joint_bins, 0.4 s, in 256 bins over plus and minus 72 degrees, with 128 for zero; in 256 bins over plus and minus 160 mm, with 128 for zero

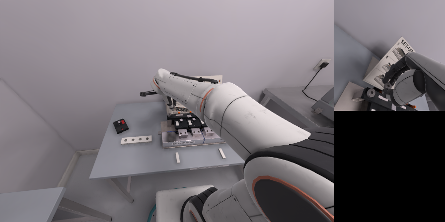R joints -18 -10 117 -55 53 33, 573 54 1000, 5 -23 -97, 98 -19 9, 13, tips 21 48 176, 35 80 178, 9 86 177, -14 61 79, -31 59 72. Torso joints 383. Base. Head -6 42. Camera 24 148 1457, 74 -8 -67, -10 -99 0

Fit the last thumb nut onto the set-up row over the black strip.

155 121 132 175 111 57 0 128 128 128 128 128 128 128 128 128 128 128 128 128 128 128 128 128 128 128 128 128
